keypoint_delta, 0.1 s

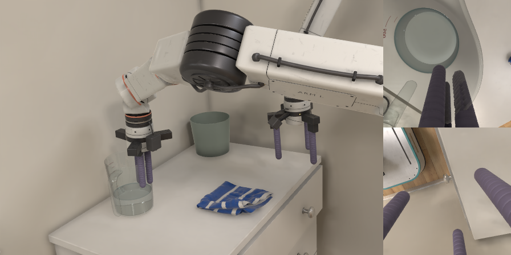R 251 491 1134, 4 100 0, -99 4 11, 99. L -168 483 1031, -6 100 5, 93 4 37, 13. Camera 1383, -3 32 95, 100 10 0

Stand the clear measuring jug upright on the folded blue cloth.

R501499500 L505475499493500501502501504
